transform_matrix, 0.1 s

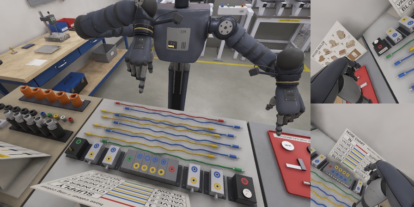R 536 -53 377, 0 0 -100, 100 0 0, 72, tips 15 -12 123, 15 105 124, 6 44 75, -10 40 67, -21 39 60. L 482 425 216, -9 14 -99, -99 -9 8, 71, tips 15 12 123, 15 -104 124, 6 -44 75, -10 -40 66, -21 -39 60. Base. Camera 940 94 674, -69 -20 -70, -24 97 -4
right matrix: 0.000 1.000 0.000 0.536 1.000 0.000 0.000 -0.053 0.000 0.000 -1.000 0.377; gripper: 0.072; thumb: 0.015 -0.012 0.123; index: 0.015 0.105 0.124; middle: 0.006 0.044 0.075; ring: -0.010 0.040 0.067; little: -0.021 0.039 0.060
left matrix: 0.073 -0.993 -0.094 0.482 -0.986 -0.086 0.144 0.425 -0.151 0.082 -0.985 0.216; gripper: 0.071; thumb: 0.015 0.012 0.123; index: 0.015 -0.104 0.124; middle: 0.006 -0.044 0.075; ring: -0.010 -0.040 0.066; little: -0.021 -0.039 0.060
base: 0.000 0.000 0.000

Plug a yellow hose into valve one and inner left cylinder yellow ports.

right matrix: 0.000 1.000 -0.001 0.536 1.000 0.000 0.000 -0.053 0.000 -0.001 -1.000 0.377; index: 0.015 0.106 0.124; middle: 0.006 0.043 0.075; ring: -0.010 0.040 0.066
left matrix: 0.082 -0.987 -0.137 0.497 -0.961 -0.114 0.253 0.412 -0.265 0.111 -0.958 0.170; index: 0.016 -0.106 0.124
